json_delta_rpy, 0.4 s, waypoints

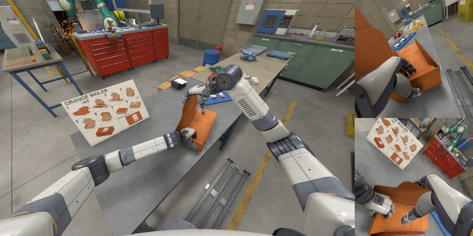R 589 -105 1083, 6 5 -100, 72 69 8, 96, tips 15 -12 123, 21 106 124, 4 106 125, -13 107 121, -28 103 103. L 542 -117 849, 9 -32 -94, -84 48 -24, 47, tips 15 -16 125, 21 -78 126, 4 -78 126, -12 -78 122, -28 -80 109. Base. Head -2 45. Camera 131 -3 1459, 71 -3 -70, -4 -100 0

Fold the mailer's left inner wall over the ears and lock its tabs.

{"right": {"position": {"x": 0.2, "y": -0.2, "z": -0.1}, "thumb": {"thumb_x": 0.1, "thumb_y": 0.2, "thumb_z": 0.6}, "index": {"index_x": -0.1, "index_y": 0.2, "index_z": 0.3}, "middle": {"middle_x": -0.3, "middle_y": -0.2, "middle_z": 0.2}, "ring": {"ring_x": -0.1, "ring_y": 0.4, "ring_z": 0.2}, "little": {"little_x": 0.3, "little_y": 1.2, "little_z": -1.0}}, "left": {"position": {"x": 0.1, "y": -1.6, "z": -3.9}, "rotation": {"roll": -1.3, "pitch": 2.7, "yaw": -0.8}, "grip": 0.48, "thumb": {"thumb_x": 0.0, "thumb_y": 0.1, "thumb_z": -1.0}, "index": {"index_x": 0.0, "index_y": -0.2, "index_z": 0.2}, "middle": {"middle_x": 0.1, "middle_y": 1.3, "middle_z": -1.0}, "ring": {"ring_x": -1.0, "ring_y": -0.1, "ring_z": -1.0}, "little": {"little_x": 0.1, "little_y": 0.1, "little_z": 0.0}}, "base": {"forward": 0.0, "left": 0.1, "turn_left": 0.0}}
